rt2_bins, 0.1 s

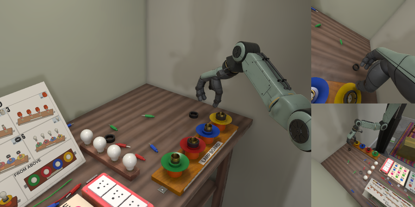R 432 -437 964, 0 0 -100, 78 -62 0, 54, tips 18 20 148, 31 92 150, 8 93 150, -13 49 78. Base. Camera 347 495 1447, 28 -83 -48, -95 -32 1

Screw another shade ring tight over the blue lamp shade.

0 141 119 122 128 128 132 136 128 128 128 127 128 128 128 128 128 128 128 128 128 128 128
